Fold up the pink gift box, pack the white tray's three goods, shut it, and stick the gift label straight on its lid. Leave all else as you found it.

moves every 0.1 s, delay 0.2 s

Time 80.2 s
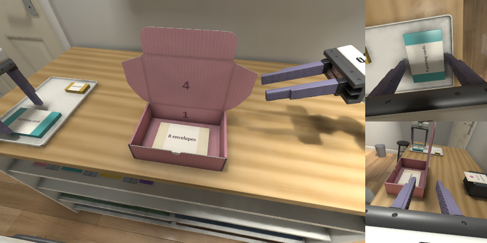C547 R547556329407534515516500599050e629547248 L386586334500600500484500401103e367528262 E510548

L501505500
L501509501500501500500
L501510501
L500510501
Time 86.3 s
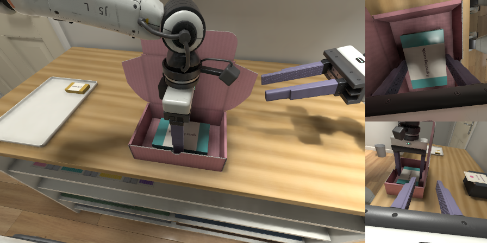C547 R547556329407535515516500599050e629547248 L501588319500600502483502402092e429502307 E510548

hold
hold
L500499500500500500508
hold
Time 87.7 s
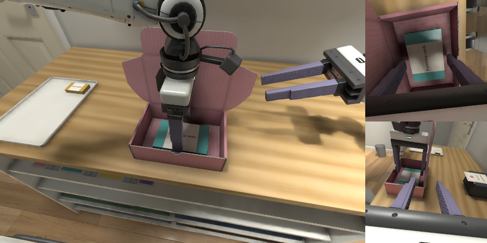C547 R547556329407534515516500599050e629547248 L499580319500600502483502402100e427499305 E510548

L446487498500500501500
L441496502e450507479
L440499506500500502500e454510477
L440500510500500503500e458515478
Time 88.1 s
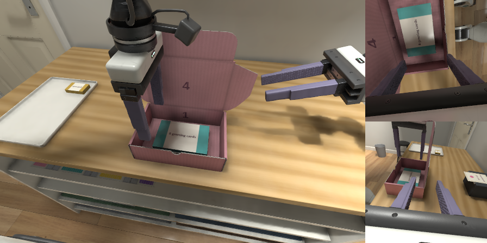C547 R547556329407534515516500599050e629547248 L480570318500600502483502402100e410497298 E510548

L440501513499500503500e463517478
L443502520499500503500e471515481
L446503528500500504500
L451504537
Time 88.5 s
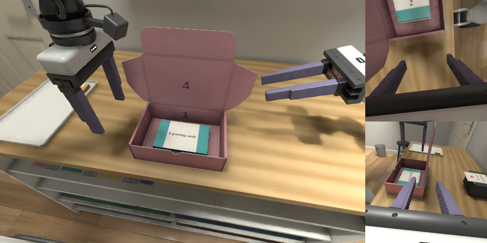C547 R547556329407534515516500599050e629547248 L454570323498600502483501402100e391503288 E510548

L456505543500500504500
L460505547501500504500
L462505549501500504500
L463505550501500504500e515498515
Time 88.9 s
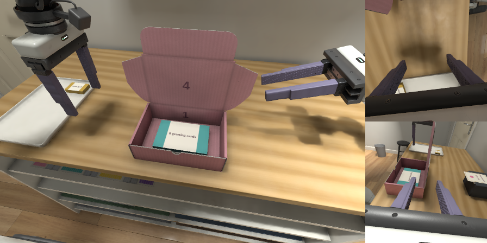C547 R547556329407535515516500599050e629547248 L434571339494600501482500402100e385509284 E510548

L464507550501500504500
L464511550501500504500
L465515547501500504500
L471517540
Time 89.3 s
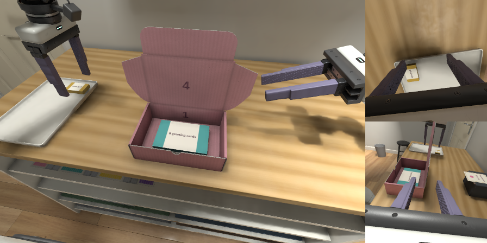C547 R547556329407535515516500599050e629547248 L418574360490600501483499402100e390509291 E510548

L479516530502500503500
L489511517
hold
hold
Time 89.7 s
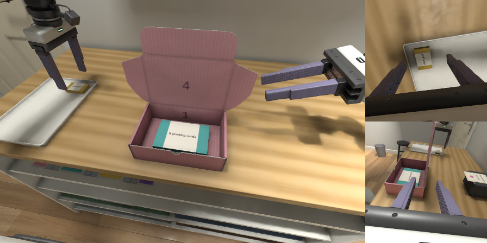C547 R547556329407535515516500599050e629547248 L407580374487599501483499401100e399514299 E510548

hold
L499504501500500500460
L499508501500500500460
L499509501500500500460
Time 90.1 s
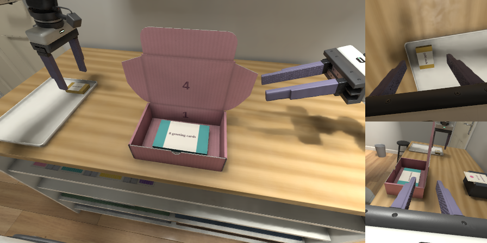C547 R547556329407534515516500599050e629547248 L406581375486599502483500401100e400514300 E510548

L499509501500499500469
L499509501
L500509501
L500511500
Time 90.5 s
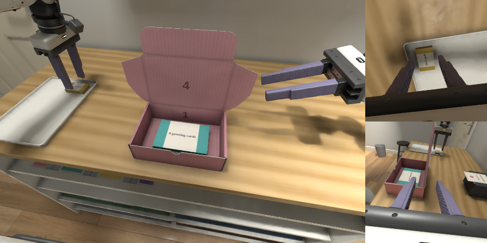C547 R547556329407534515516500599050e629547248 L406585376486599502484500401060e400516301 E510548

L500514500
L499512500
L500507500
L500503500
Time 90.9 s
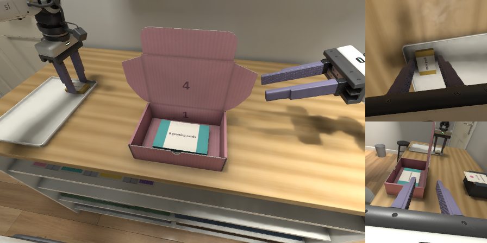C547 R547556329407534515516500599050e629547248 L406590376486599502484500401057e400518301 E510548

hold
hold
L500500500500500500497
hold
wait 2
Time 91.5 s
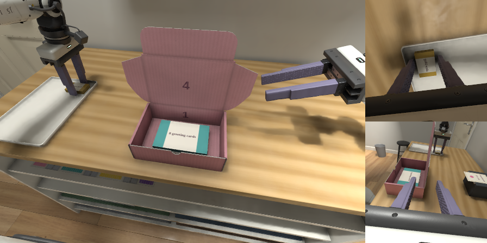C547 R547556329407534515516500599050e629547248 L406591376486599502484500401057e399519301 E510548

L500500500500500500497
hold
L500500500500500500497
hold
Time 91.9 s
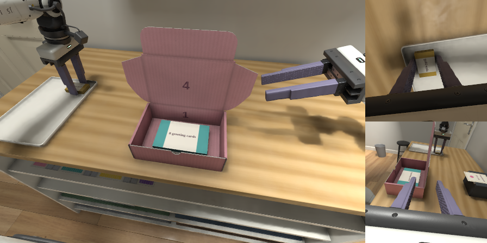C547 R547556329407534515516500599050e629547248 L406591376486599502484500401051e399519301 E510548

L500500500500500500497
hold
L500500500500500500497
hold
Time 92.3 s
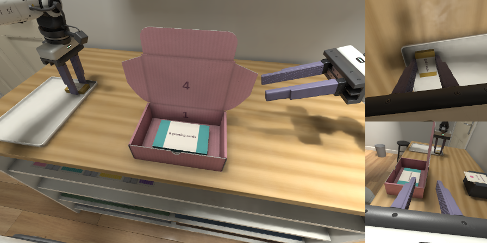C547 R547556329407534515516500599050e629547248 L406591376486599502484500401045e399519301 E510548

L500499500500500500497
L500497500500500500497
L500492501500500500497
L500482501500500500497
L502472498
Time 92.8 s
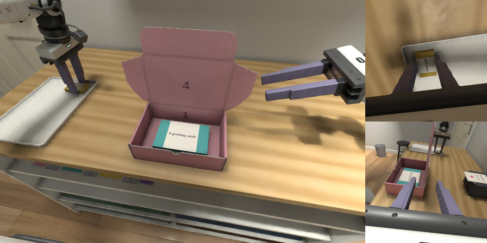C547 R547556329407534515516500599050e629547248 L406591376486599502484500401044e399519301 E510548

L507467487500500500497
L514468474
L519476462e477483476
L524486454e475488474
